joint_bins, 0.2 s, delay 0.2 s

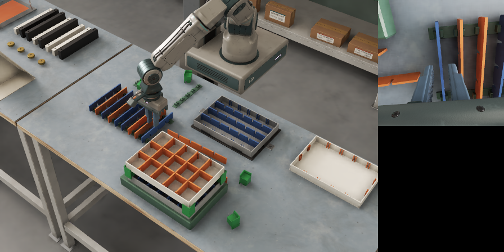R joints 61 44 -41 99 35 51 -28, 56 -530 67, 0 0 -100, -100 -1 0, 20. Torso joints 530. Base. Camera 1010 -1481 1345, -46 55 -70, 77 63 0

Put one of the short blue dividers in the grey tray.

130 130 130 127 130 127 127 47 128 128 128 128
